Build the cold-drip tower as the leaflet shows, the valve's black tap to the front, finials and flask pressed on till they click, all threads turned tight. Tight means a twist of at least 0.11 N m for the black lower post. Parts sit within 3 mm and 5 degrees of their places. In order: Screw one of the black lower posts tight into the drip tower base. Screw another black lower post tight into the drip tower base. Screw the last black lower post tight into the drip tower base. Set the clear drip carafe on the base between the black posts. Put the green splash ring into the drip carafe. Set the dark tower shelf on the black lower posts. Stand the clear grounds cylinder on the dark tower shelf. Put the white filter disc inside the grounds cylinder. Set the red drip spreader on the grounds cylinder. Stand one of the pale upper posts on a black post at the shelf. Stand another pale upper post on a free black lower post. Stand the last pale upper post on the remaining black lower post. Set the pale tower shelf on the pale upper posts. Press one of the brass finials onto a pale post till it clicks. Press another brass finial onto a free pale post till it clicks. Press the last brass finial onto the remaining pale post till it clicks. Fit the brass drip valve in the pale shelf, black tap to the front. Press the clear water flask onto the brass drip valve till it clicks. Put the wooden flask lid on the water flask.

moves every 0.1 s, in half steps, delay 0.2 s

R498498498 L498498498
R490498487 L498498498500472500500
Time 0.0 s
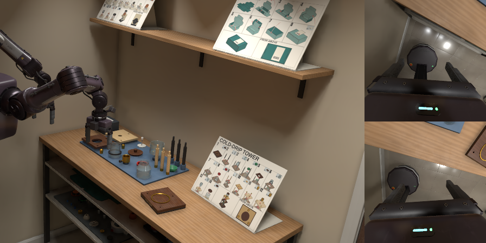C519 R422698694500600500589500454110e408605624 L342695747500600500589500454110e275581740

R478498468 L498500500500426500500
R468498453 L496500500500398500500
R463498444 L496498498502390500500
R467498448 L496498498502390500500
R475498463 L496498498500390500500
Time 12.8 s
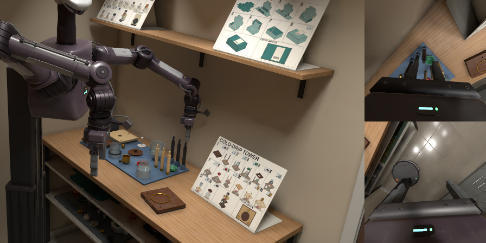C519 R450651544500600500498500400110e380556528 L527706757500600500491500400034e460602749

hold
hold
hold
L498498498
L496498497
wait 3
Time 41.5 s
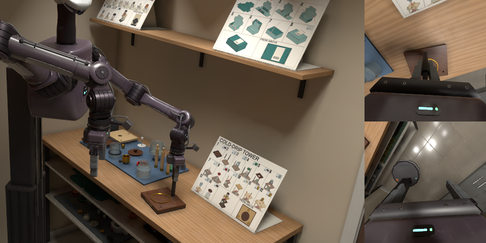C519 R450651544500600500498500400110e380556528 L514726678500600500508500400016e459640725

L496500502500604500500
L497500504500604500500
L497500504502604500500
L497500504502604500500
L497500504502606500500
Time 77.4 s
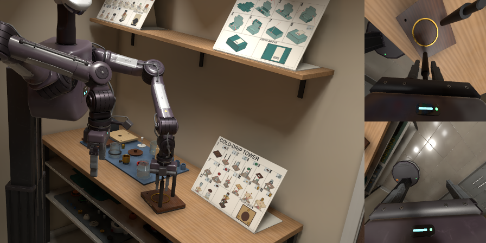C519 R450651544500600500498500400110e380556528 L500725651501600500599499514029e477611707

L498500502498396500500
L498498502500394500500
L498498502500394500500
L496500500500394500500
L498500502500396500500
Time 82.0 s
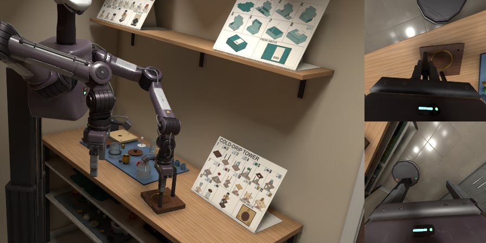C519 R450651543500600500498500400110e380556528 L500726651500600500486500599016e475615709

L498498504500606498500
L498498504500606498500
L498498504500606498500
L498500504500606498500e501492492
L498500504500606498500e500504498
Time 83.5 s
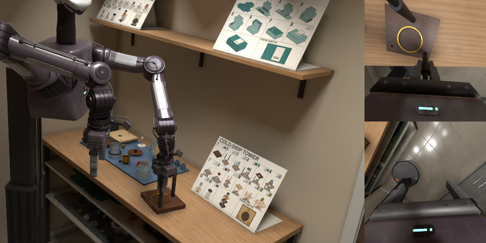C519 R450651543500600500498500400110e380556528 L500726651500600500562500422025e478603701

hold
hold
hold
hold
hold
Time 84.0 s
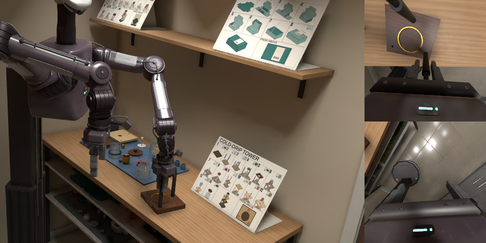C519 R450651543500600500498500400110e380556528 L500726651500600500562500422029e478603701

L498498502500456498500
L498498502500410498500
L498498502500396500500
L498498502498394500500
L498500502498394500500
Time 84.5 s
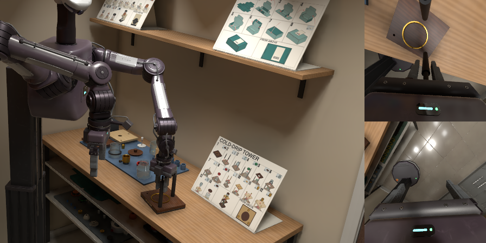C519 R450651544500600500498500400110e380556528 L500726651500600500593500464029e477608704

L498500502500394500500
L498498500500394500500
L498498502500394500500
L496500502500396500500
L498500502500396498500
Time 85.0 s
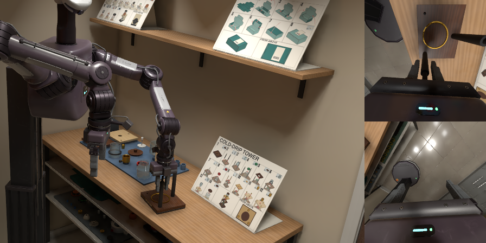C519 R450651544500600500498500400110e380556528 L500726651500600500580500560029e475617710

L498498502500394498500
L498498502498394500500
L498500502498394500500
L498500500500394500500
L498498500500396500500
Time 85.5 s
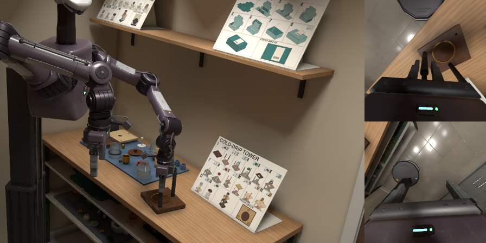C519 R450651544500600500498500400110e380556528 L500726651500600500492500600029e471626713

L498498502500394500500
L496498502500394500500
L496500502500394500500e490520499
L498500502500394498500
L500498502500394498500
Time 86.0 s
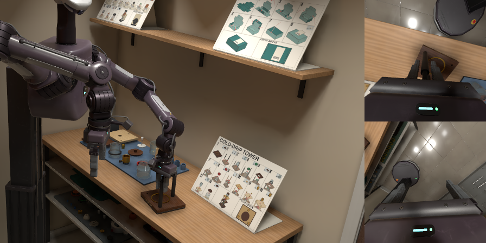C519 R450651544500600500498500400110e380556528 L500726651500600500412500547029e468633714

L498498502498396500500
L498498502498396500500e496508497
L496500502500394500500
L498498500500394500500e503498496
L496500500498394500500e504496498
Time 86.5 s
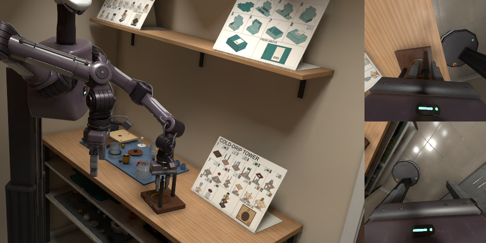C519 R450651544500600500498500400110e380556528 L500726651500600500413500450029e465638714

L500498502498394500500e502496498
L498498504500394500500
L498498502500402500470
L496500500500438500500
L498498502500476500500
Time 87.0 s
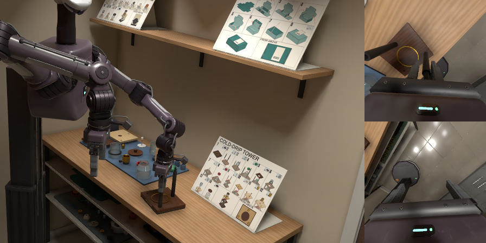C519 R450651544500600500498500400110e380556528 L500726651500600500493500400029e464639714

L498498502
hold
hold
hold
hold
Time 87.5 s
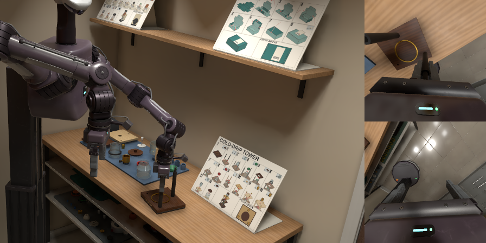C519 R450651543500600500498500400110e380556528 L500726651500600500504500400017e463640713

hold
L498500504500544498500e516478500
L497500504500588500500e526460501
L497500504500604500500
L497500504502606500500
L497500504502608500500
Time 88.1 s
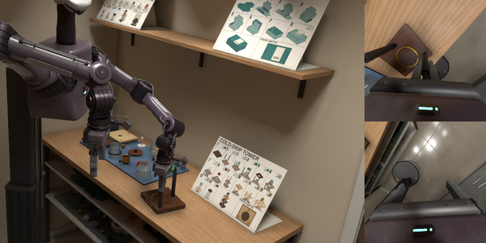C519 R450651543500600500498500400110e380556528 L500726651500600500454500411016e467634714

L497500506502608500500e517470494
L497500506502608500500
L499500506502606498500
L499500506502606498500
L499500506502608498500
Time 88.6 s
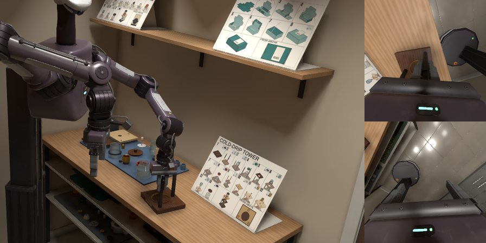C519 R450651543500600500498500400110e380556528 L500726651500600500402500482016e470628713

L499500506502608498500
L499500506502606498500
L499500506502606498500
L499500506502606498500
L498500504502606498500
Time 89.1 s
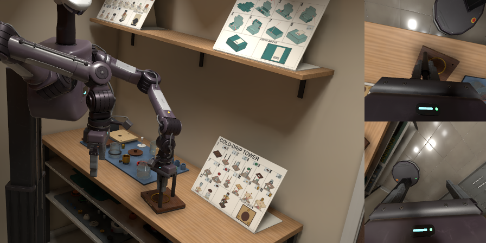C519 R450651544500600500498500400110e380556528 L500726651500600500440500580016e474620711

L498500504500606498500
L498500504500606498500e512464478
L498500504500606498500
L498500504500608498500
L498500504500606498500
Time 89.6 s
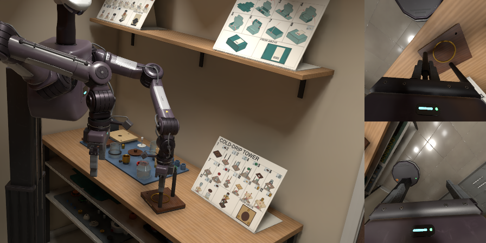C519 R450651544500600500498500400110e380556528 L500726651500600500536500593016e477611707

L498500504500606498500
L498500504500606498500e503490488
L498500502500606498500e500506498
L498500502500606498500e498506502
L498500502500606498500e500504498
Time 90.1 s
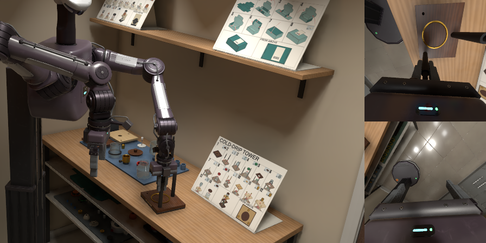C519 R450651543500600500498500400110e380556528 L500726651500600500598500520016e477606703

L498500502500606500500e501502492
L496500502500606500500
L496502502500598500513
L496502502500562500500
L496500502500526500500
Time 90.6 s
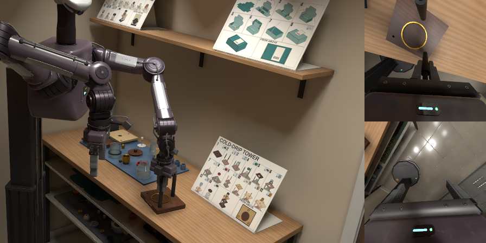C519 R450651544500600500498500400110e380556528 L500726651500600500576500436016e478605702

hold
hold
hold
hold
hold
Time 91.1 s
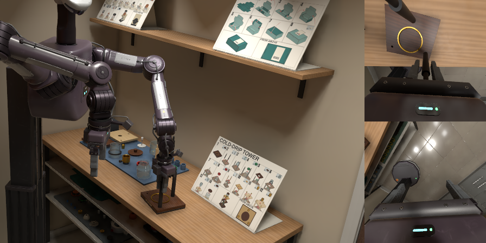C519 R450651544500600500498500400110e380556528 L500726651500600500562500422029e478603700

hold
L498500502
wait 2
L498498502500456500500
L498498502500410498500
L498498502498396498500
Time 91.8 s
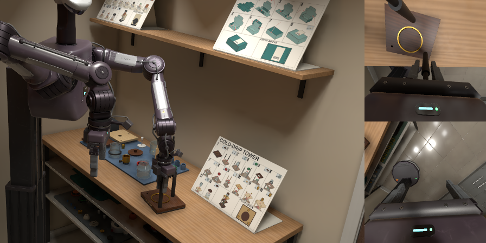C519 R450651544500600500498500400110e380556528 L500726651500600500566500424029e478604701

L498500502498396500500
L498500504500394500500
L498498502500394500500
L498498500500394500500
L498498502500394500500
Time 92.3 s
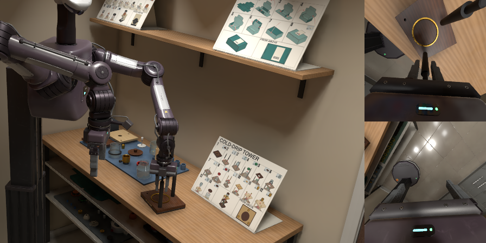C519 R450651544500600500498500400110e380556528 L500726651500600500600500504029e477611706

L498500502500394498500
L498500502500394498500
L498498502498396500500
L498498502498394500500
L498500502500394500500
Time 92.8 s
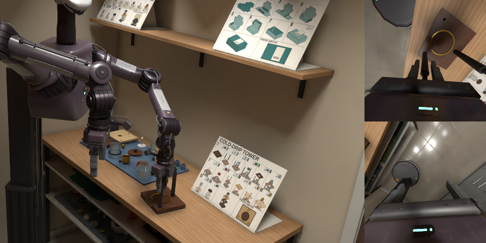C519 R450651544500600500498500400110e380556528 L500726651500600500550499586029e474621711

L496500502500396500500
L498498502500394500500e490522501
L498498502500394500500
L498498500500394498500
L496500502500394500500
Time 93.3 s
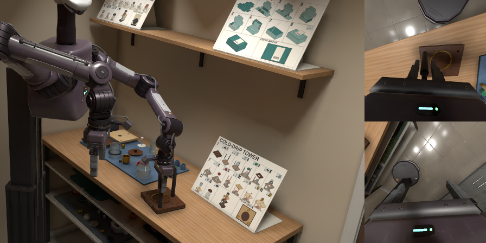C519 R450651544500600500498500400110e380556528 L500726651500600500454500589029e470628713

L498500502498396500500
L498498502500396500500
L498498502500394500500
L498498500500394498500
L498500502500394500500e496508497
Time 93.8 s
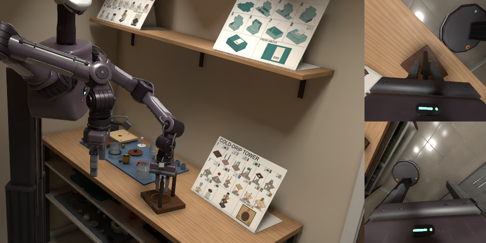C519 R450651544500600500498500400110e380556528 L500726651500600500400500499029e465637714

L498500502498396500500e500500496
L498498502498394498500e504496498
L496498502500394500500e502498498
L498498502500394500500e503498496
L498500500498402500470
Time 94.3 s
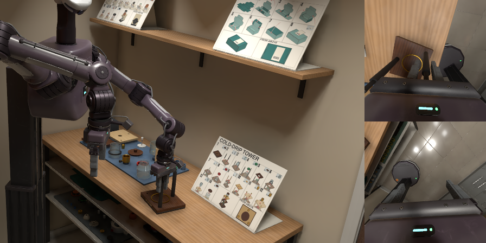C519 R450651544500600500498500400110e380556528 L500726651501600500448500415029e465638714

L498498500498438500500
L496498502500476500500
L498498502500494500500
hold
hold
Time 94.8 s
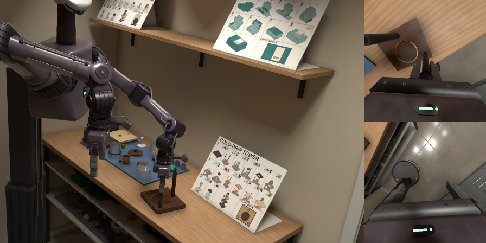C519 R450651544500600500498500400110e380556528 L500726651500600500504500400017e464639713

hold
hold
hold
L498500504500546500500
L498500504500590500500
L498500504502606500500e518472498
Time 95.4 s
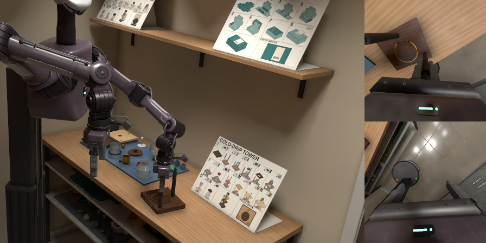C519 R450651543500600500498500400110e380556528 L500726651500600500491500400016e464639714

L497500504502608500500
L498500504502610500500
L499500506502610500500
L499500506502608498500
L499500506502608498500e515468494
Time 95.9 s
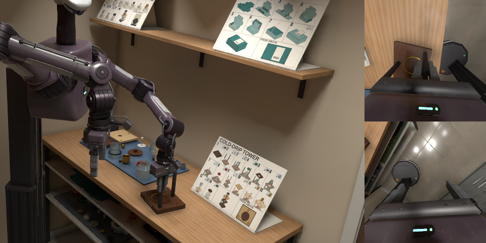C519 R450651544500600500498500400110e380556528 L500726651500600500410500456016e468632714

L499500506502608498500
L499500506502608498500
L499500506502608498500
L499500506502608498500
L501500506502608498500e516466482
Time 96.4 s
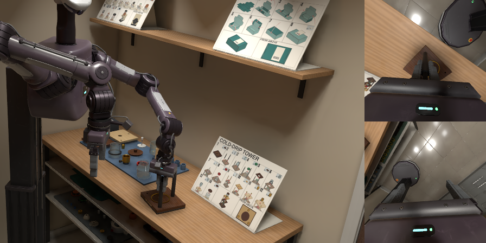C519 R450651543500600500498500400110e380556528 L500726651500600500415500553016e472625712

L501500506502604498500
L501500506502580498500
L501500506502556498500
L500500504500544498500
L500500504500542498500
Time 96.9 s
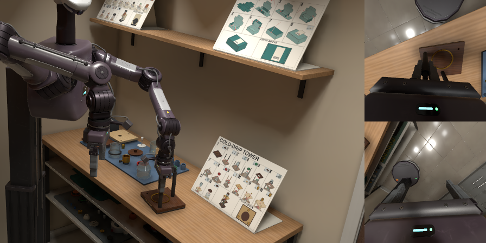C519 R450651543500600500498500400110e380556528 L499726651499600500476500597016e475618710

L500500504500542498500
L500500504500540498500
L500500504500532498500
L500500504500522498500
L500500504500516498500
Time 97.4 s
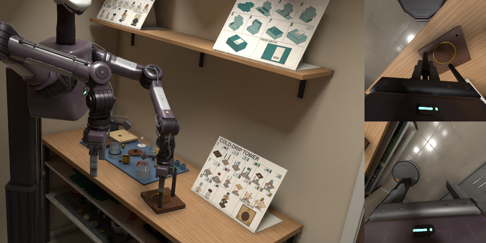C519 R450651543500600500498500400110e380556528 L499726651499600500516500599016e476615708

L500500504500514498500
L498498502500496500500
hold
hold
hold
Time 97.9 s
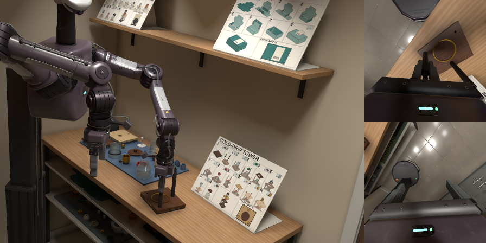C519 R450651544500600500498500400110e380556528 L500726651500600500520500598016e476614708

hold
L498498502500510500500
L498498502500520500500
L498498502500526500500
L496498502500526500500
L496498502500518500500
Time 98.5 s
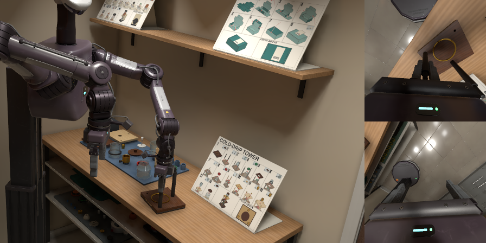C519 R450651544500600500498500400110e380556528 L500726651500600500528500596016e476614707

hold
hold
L496498502500504500513
hold
hold
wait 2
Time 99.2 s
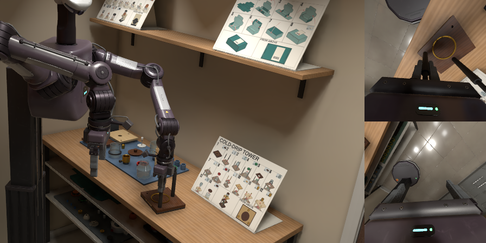C519 R450651544500600500498500400110e380556528 L500726651500600500536500593016e476613707

hold
L500500502500496500500
L500500502500460500500
L498498500500422500500
L496498502500406500500
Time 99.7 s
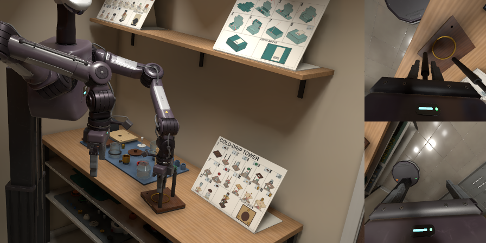C519 R450651544500600500498500400110e380556528 L500726651499600500532500595029e476614708

L498500502500404500500
L498500504500404500500
L498498502500402498500e493522505
L498498502500402498500
L498498500500402500500
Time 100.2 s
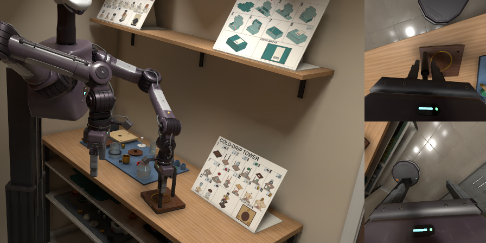C519 R450651544500600500498500400110e380556528 L500726651499600500446500584029e473622711

L498500502500402502500
L498498502500404500500
L498498502500404500500
L496500502500402500500
L498500502500402500500
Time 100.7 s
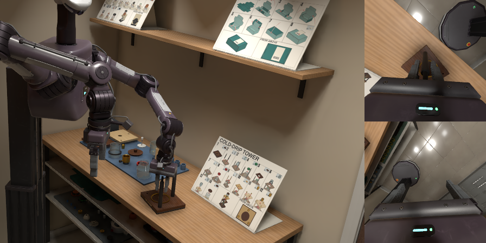C519 R450651544500600500498500400110e380556528 L500726651500600500400500508029e470629713

L498498502500410500500e492516497
L498498502500444500500
hold
hold
hold
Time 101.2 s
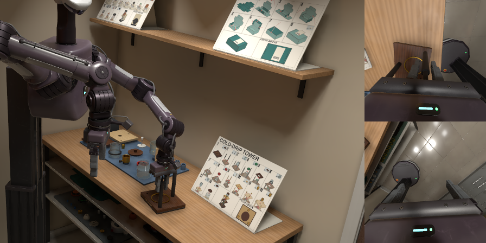C519 R450651544500600500498500400110e380556528 L499726651499600500419499441029e468633714

L498472502
L498444502e519460508
L498424502e531432506
L496416502e529420511
L497428512500496500500e520432514
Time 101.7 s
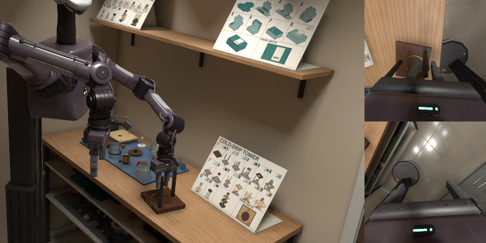C519 R450651544500600500498500400110e380556528 L500718651500600500420500440029e471625716

L499448526500492500505e509446523
L501466558500484502500e501446540
L503478590500476502500e491444559
L505488606500470500500e477464573
L503494610500468500500e463484581
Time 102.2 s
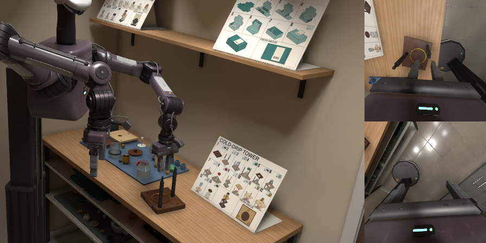C519 R450651543500600500498500400110e380556528 L500703660500600500426500433031e473608726

L503500610500470500500e459492575
L503502610500470500500e456492570
L505502610500468500500
L505502610500468500500
L505502612500468500500
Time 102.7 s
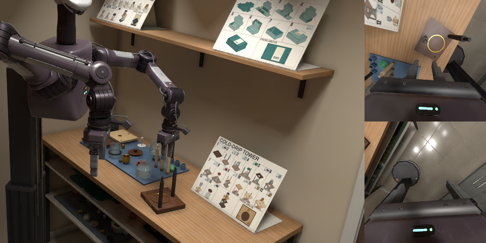C519 R450651544500600500498500400110e380557528 L502702687500600500446500416034e464605744

L505504612500468500500
L505504610500468500500
L505504610500468500500e461492531
L505504610502470500500e469492524
L505504610502470500500e472496519
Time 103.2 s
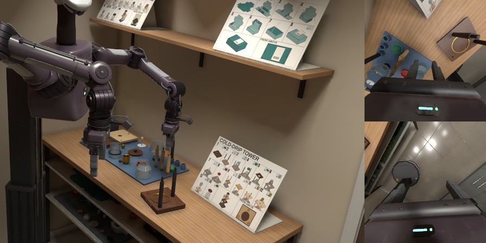C519 R450651544500600500498500400110e380556528 L505704721500600499477499403034e448604760

L505504610500468500500e478500515
L505502610500468500500e483500510
L505504608502468500500e489500505
L505504606502470498500
L504500596500472498500
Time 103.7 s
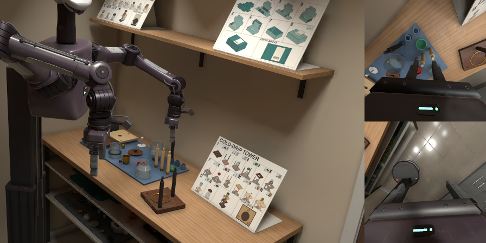C519 R450651544500600500498500400110e380556528 L507705751499600499507500400034e441604764

L502500584500476500500
L501500560500482500500
L501500538502488500500
L500498518502494500500
hold
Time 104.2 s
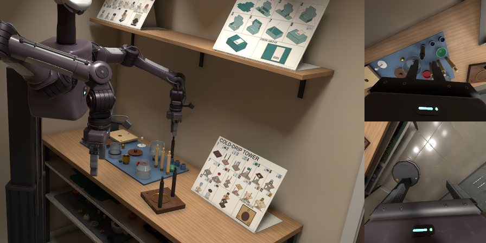C519 R450651544500600500498500400110e380556528 L508706774500600499529499404034e442605764

hold
hold
hold
L498500496
hold
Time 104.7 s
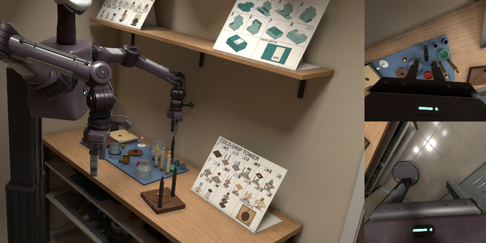C519 R450651544500600500498500400110e380556528 L509706775500600500531500405034e442605764

L498498496
hold
hold
hold
L500514498
L500532498
